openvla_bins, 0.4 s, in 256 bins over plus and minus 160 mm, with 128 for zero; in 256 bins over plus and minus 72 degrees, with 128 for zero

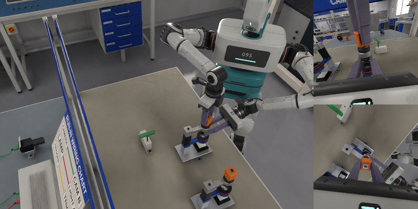R 226 68 1193, -2 69 73, 65 -54 53, 35. L 227 124 1251, -89 45 -7, -39 -67 63, 29. Base. Camera 1135, 1 -69 -73

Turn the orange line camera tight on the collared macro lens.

128 128 129 128 128 128 116 128 128 128 128 128 128 0 128 128 128
